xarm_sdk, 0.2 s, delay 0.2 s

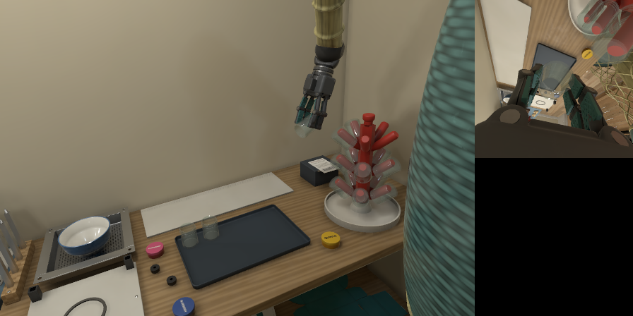R 645 -364 339, 4 41 -91, -98 21 5, 50. Camera 72 430 673, 70 -58 -42, -67 -74 -9
arm.set_servo_cartesian([644.8, -363.7, 338.6, 176.8, 24.0, -103.6])
arm.set_gripper_position(379)

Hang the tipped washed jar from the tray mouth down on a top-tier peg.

arm.set_servo_cartesian([605.8, -439.3, 392.5, 177.4, 17.5, -98.8])
arm.set_gripper_position(311)
